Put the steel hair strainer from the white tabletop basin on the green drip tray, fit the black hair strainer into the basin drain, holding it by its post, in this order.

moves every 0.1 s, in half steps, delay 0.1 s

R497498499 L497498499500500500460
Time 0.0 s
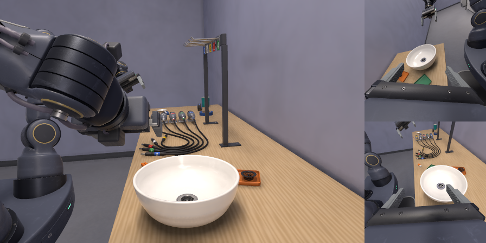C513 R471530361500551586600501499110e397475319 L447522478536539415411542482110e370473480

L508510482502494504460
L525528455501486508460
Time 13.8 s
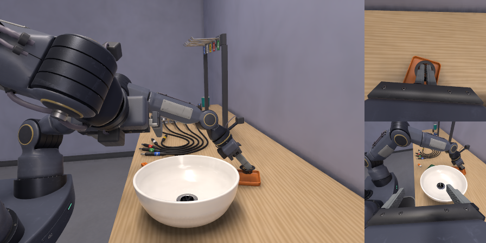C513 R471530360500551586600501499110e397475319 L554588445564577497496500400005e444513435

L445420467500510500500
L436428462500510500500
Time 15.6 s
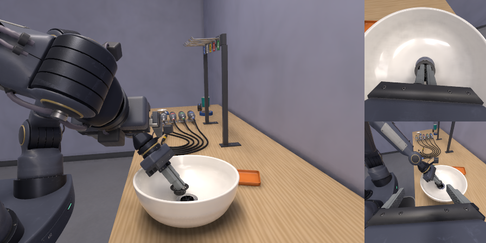C513 R471530360500551586600501499110e397475319 L495584405560577478465501406005e412479435

hold
hold
L514506496
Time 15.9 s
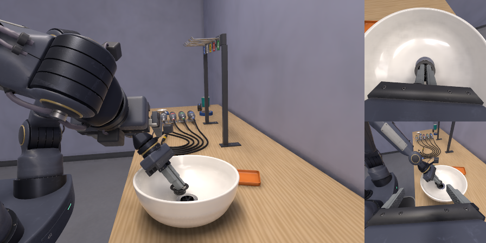C513 R471530360500551586600501499110e397475319 L495584405560577478465501406005e411479435

L525514492498500501500
L520522492
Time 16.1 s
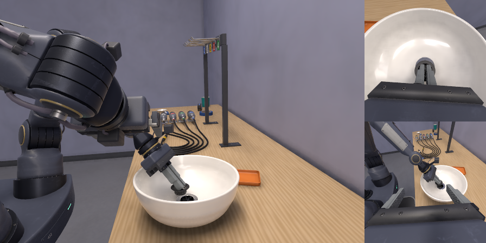C513 R471530360500551586600501499110e397475319 L496585404560577478465501406005e413480434

L511526495
L504526498
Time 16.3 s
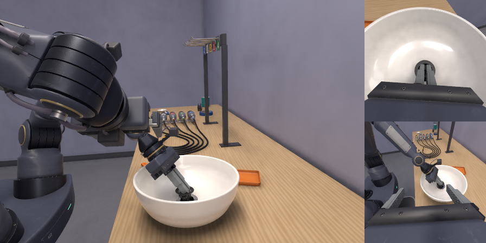C513 R471530360500551586600501499110e397475319 L499587403560577478465500406005e416482434

L500522500
L498518501
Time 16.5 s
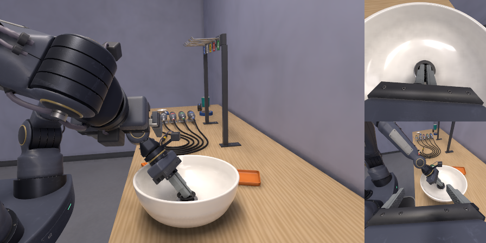C513 R471530360500551586600501499110e397475319 L499590403560577478465500406005e419484435

L499514503
L498508501
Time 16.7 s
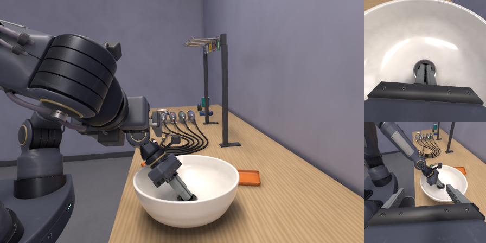C513 R471530360500551586600501499110e397475319 L500593403560577478465500406005e421485435

hold
hold
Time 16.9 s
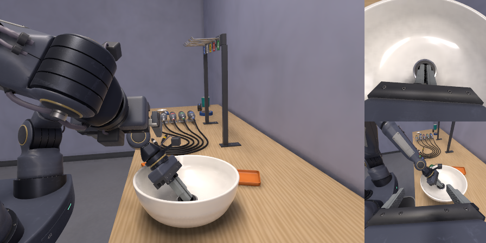C513 R471530360500551586600501499110e397475319 L500593403560577478465500406005e422486436

L496500502501502502510
L496500502501502502504
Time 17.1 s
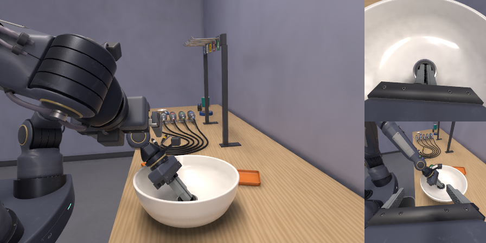C513 R471530360500551586600501499110e397475319 L500593403560577478465500406005e422486436

L499498503500500500500
hold
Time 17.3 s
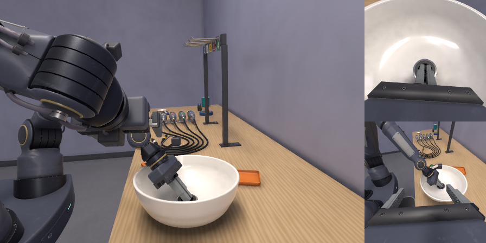C513 R471530360500551586600501499110e397475319 L499593403559577477465500406010e421485436

hold
L498500501
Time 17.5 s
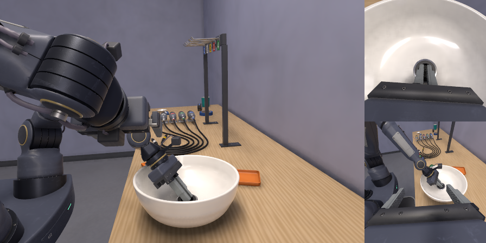C513 R471530360500551586600501499110e397475319 L500593403560577477465500406008e421485436

hold
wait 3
L496484502
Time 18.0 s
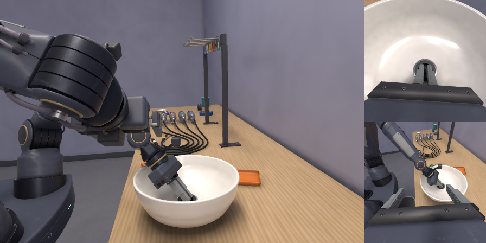C513 R471530360500551586600501499110e397475319 L500593403560577478465500406008e421486436

L493468503
L483454507
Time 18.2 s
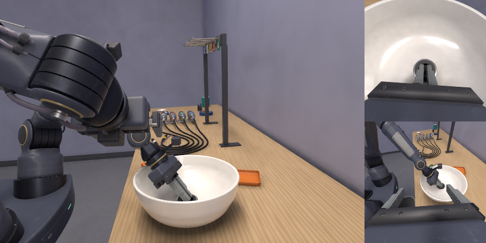C513 R471530360500551586600501499110e397475319 L499592403560577478465500406008e420485436

L476450510
L482466508
